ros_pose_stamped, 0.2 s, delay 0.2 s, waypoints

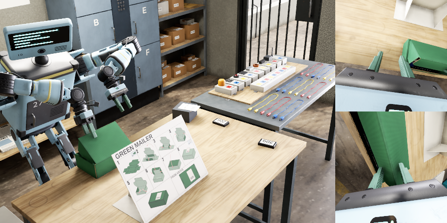R 561 -39 150, 44 0 -90, 90 1 44, 43. L 524 211 198, 66 1 -75, 3 -100 1, 45. Base. Camera 1947 -868 1021, -65 63 -44, 71 70 -5
right_pose: {position: {x: 0.5607, y: -0.0393, z: 0.1501}, orientation: {x: 0.685, y: 0.693, z: 0.159, w: 0.161}}
right_gripper: {position: 0.0433}
left_pose: {position: {x: 0.5243, y: 0.2108, z: 0.1984}, orientation: {x: -0.936, y: -0.015, z: -0.352, w: 0.002}}
left_gripper: {position: 0.0454}
base: {forward: 0.0000, left: 0.0000, turn_left: 0.000}

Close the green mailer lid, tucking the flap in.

right_pose: {position: {x: 0.5527, y: -0.0390, z: 0.1317}, orientation: {x: 0.670, y: 0.678, z: 0.214, w: 0.216}}
right_gripper: {position: 0.0427}
left_pose: {position: {x: 0.5237, y: 0.2120, z: 0.1989}, orientation: {x: -0.938, y: -0.017, z: -0.346, w: 0.004}}
base: {forward: -0.0004, left: -0.0003, turn_left: 0.000}
